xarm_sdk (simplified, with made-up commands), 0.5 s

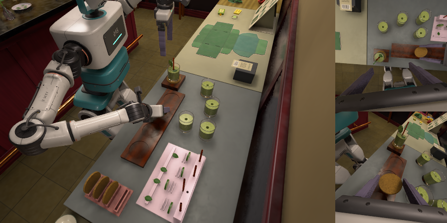R 375 -180 85, 10 69 -71, 98 7 21, 84. L 371 39 299, 0 0 -100, 0 -100 0, 128. Camera 563 -727 760, -16 62 -77, 97 22 -3
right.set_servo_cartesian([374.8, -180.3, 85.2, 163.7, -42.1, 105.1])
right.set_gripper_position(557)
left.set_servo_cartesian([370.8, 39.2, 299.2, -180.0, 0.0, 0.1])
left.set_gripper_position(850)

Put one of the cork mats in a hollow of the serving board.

right.set_servo_cartesian([390.3, -94.1, 64.9, 175.5, -57.6, 83.7])
right.set_gripper_position(525)
left.set_servo_cartesian([370.8, 39.4, 299.2, -180.0, 0.0, 0.1])
